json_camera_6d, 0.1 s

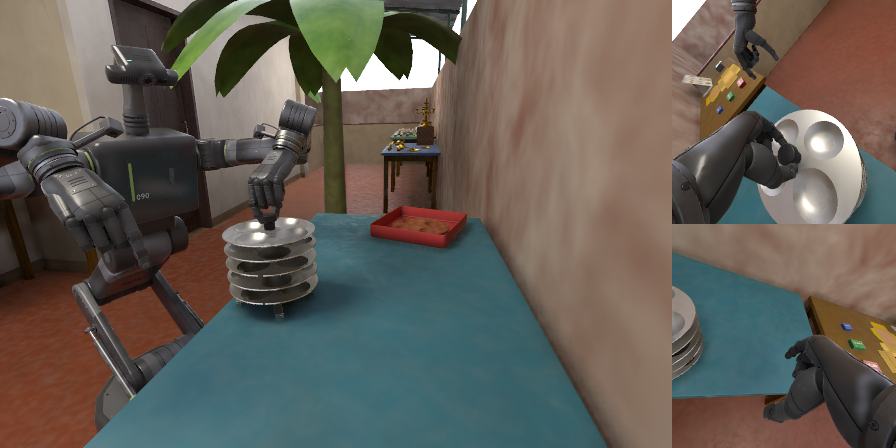R -319 44 546, 15 88 45, 80 16 -59, 56, tips 15 -1 124, 15 95 125, 6 44 74, -10 40 66, -22 39 59. L -145 -20 767, 3 96 29, 52 -27 81, 17, tips 16 -25 124, 15 -68 125, 7 -45 63, -10 -41 57, -22 -41 51. Base. Camera 407, -3 -95 -30
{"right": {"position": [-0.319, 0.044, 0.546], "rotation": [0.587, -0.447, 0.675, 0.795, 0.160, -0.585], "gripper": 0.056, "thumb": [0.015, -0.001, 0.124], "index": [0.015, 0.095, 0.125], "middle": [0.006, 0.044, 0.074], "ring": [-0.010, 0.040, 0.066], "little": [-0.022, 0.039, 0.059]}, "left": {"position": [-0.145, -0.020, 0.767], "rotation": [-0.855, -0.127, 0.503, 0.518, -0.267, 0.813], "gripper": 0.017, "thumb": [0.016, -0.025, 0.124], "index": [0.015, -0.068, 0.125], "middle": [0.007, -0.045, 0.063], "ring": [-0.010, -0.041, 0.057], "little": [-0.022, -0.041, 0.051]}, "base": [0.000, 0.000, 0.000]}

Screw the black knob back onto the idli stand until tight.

{"right": {"position": [-0.319, 0.044, 0.545], "rotation": [0.586, -0.448, 0.675, 0.795, 0.160, -0.585], "gripper": 0.056, "thumb": [0.015, -0.002, 0.124], "index": [0.014, 0.095, 0.125], "middle": [0.006, 0.044, 0.074], "ring": [-0.010, 0.040, 0.066], "little": [-0.021, 0.039, 0.059]}, "left": {"position": [-0.147, -0.019, 0.767], "rotation": [-0.618, -0.214, 0.756, 0.785, -0.207, 0.584], "gripper": 0.003, "thumb": [0.015, -0.034, 0.122], "index": [0.016, -0.060, 0.123], "middle": [0.007, -0.045, 0.063], "ring": [-0.010, -0.042, 0.056], "little": [-0.021, -0.042, 0.051]}, "base": [0.000, 0.000, 0.000]}
